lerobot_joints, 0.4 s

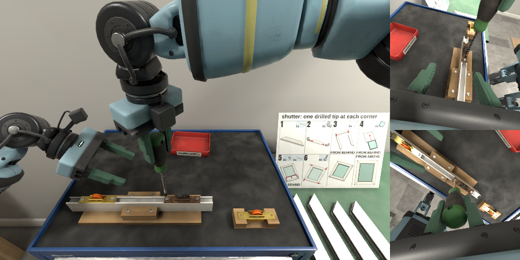R joints 134 0 -101 86 -56 84 31, 373 74 231, -1 -1 -100, 76 -65 0, 33. L joints 52 55 -31 115 -69 73 -46, 405 174 142, 1 -83 -56, -100 0 -2, 70. Torso joints 502. Base. Head 0 38. Camera 120 0 480, 79 0 -61, 0 -100 0
{"right_j1.pos": 134.1, "right_j2.pos": 0.0, "right_j3.pos": -100.9, "right_j4.pos": 86.0, "right_j5.pos": -55.8, "right_j6.pos": 83.8, "right_j7.pos": 31.4, "right_grip.pos": 30, "left_j1.pos": 51.8, "left_j2.pos": 54.8, "left_j3.pos": -30.9, "left_j4.pos": 114.6, "left_j5.pos": -69.4, "left_j6.pos": 73.2, "left_j7.pos": -46.2, "left_grip.pos": 63, "t1.pos": 502.1, "forward.pos": 0.0, "left.pos": 0.0, "turn_left.pos": 0.0, "pan.pos": 0.1, "tilt.pos": 37.9}

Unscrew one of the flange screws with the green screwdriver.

{"right_j1.pos": 141.4, "right_j2.pos": -1.7, "right_j3.pos": -109.4, "right_j4.pos": 86.3, "right_j5.pos": -46.7, "right_j6.pos": 77.0, "right_j7.pos": 81.4, "right_grip.pos": 1, "left_j1.pos": 51.7, "left_j2.pos": 54.8, "left_j3.pos": -30.9, "left_j4.pos": 114.6, "left_j5.pos": -69.4, "left_j6.pos": 73.2, "left_j7.pos": -46.3, "left_grip.pos": 63, "t1.pos": 502.1, "forward.pos": 0.0, "left.pos": -0.1, "turn_left.pos": 0.0, "pan.pos": 0.0, "tilt.pos": 37.9}
